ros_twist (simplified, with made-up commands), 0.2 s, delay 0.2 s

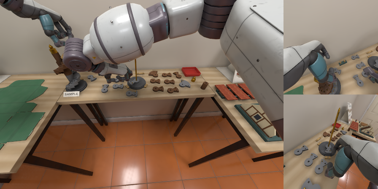R 704 91 73, 30 5 -95, 20 -98 1, 27, tips 25 25 133, 25 91 135, 9 55 93. L 775 312 254, -1 -23 -97, -100 2 0, 26, tips 24 -26 134, 25 -90 135, 8 -54 93. Base. Camera 256 -5 432, 68 -4 -73, -6 -100 0

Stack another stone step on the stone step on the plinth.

right_twist: {linear: {x: -0.011, y: 0.147, z: -0.054}, angular: {x: 0.00, y: 0.02, z: -0.70}}
right_gripper: {position: 0.027}
right_thumb: {thumb_x: 0.000, thumb_y: 0.000, thumb_z: 0.000}
right_index: {index_x: 0.000, index_y: 0.000, index_z: 0.000}
right_middle: {middle_x: 0.000, middle_y: 0.000, middle_z: 0.000}
left_twist: {linear: {x: 0.026, y: 0.040, z: 0.080}, angular: {x: -0.06, y: 0.00, z: -0.52}}
left_gripper: {position: 0.026}
left_thumb: {thumb_x: 0.000, thumb_y: 0.000, thumb_z: 0.000}
left_index: {index_x: 0.000, index_y: 0.000, index_z: 0.000}
left_middle: {middle_x: 0.000, middle_y: 0.000, middle_z: 0.000}
cmd_vel: {linear: {x: 0.000, y: 0.000}, angular: {z: 0.00}}
